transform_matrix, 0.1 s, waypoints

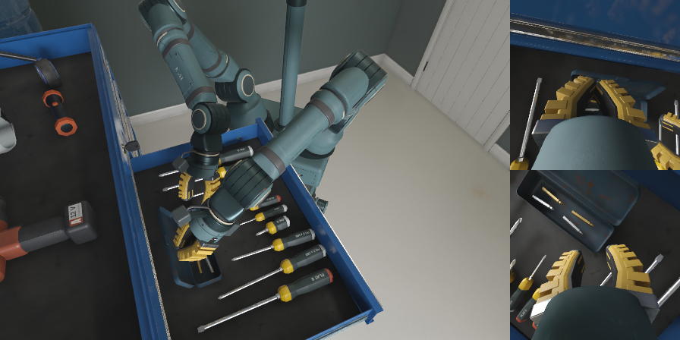R 553 -50 1208, 54 0 -84, 0 -100 0, 34. L 703 15 1266, 49 -49 -72, -70 -71 0, 0. Camera 931 260 1866, -60 -25 -76, -38 92 0
right matrix: 0.840 -0.001 0.543 0.553 0.001 -1.000 -0.004 -0.050 0.543 0.004 -0.840 1.208; gripper: 0.034
left matrix: 0.513 -0.703 0.493 0.703 -0.506 -0.711 -0.489 0.015 0.694 0.001 -0.720 1.266; gripper: 0.000

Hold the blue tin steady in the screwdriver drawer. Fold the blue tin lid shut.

right matrix: 0.841 -0.002 0.542 0.569 0.001 -1.000 -0.005 -0.051 0.542 0.004 -0.841 1.189; gripper: 0.033
left matrix: 0.513 -0.704 0.492 0.730 -0.506 -0.711 -0.489 -0.015 0.694 0.001 -0.720 1.256
